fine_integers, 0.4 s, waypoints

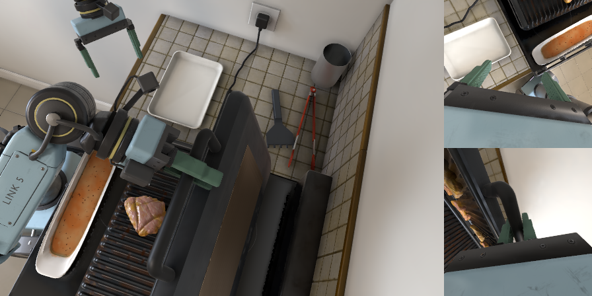R 659 -235 418, 90 -24 -37, 35 -10 93, 19. L 424 130 171, 30 -43 -85, -81 -59 1, 106. Camera 646 -389 883, 6 40 -92, 100 4 8
65893,-23531,41756,16304,12428,8542,1851,42394,13013,17134,24932,-12705,6966,10579

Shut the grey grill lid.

65685,-23465,41676,16437,12544,8439,110,42373,12998,17147,24935,-12707,6970,10579
